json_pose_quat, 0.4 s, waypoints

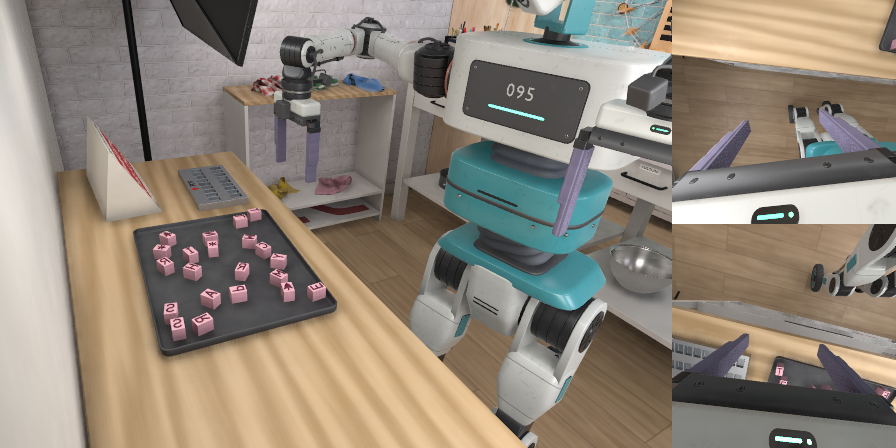R 245 -460 116, 0 0 -100, 12 99 0, 128. L 290 241 255, 0 0 -100, 4 -100 0, 128. Base. Camera 887 362 530, -61 -63 -48, -74 67 6
{"right": {"position": [0.245, -0.460, 0.116], "rotation": [0.000, -0.062, -0.998, 0.002], "gripper": 0.128}, "left": {"position": [0.290, 0.241, 0.255], "rotation": [0.001, -1.000, -0.018, -0.001], "gripper": 0.128}, "base": [0.000, 0.000, 0.000]}

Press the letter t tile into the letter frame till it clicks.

{"right": {"position": [0.246, -0.461, 0.117], "rotation": [0.000, -0.066, -0.998, 0.006]}, "left": {"rotation": [0.001, -1.000, -0.018, -0.002]}, "base": [0.018, 0.000, -0.005]}
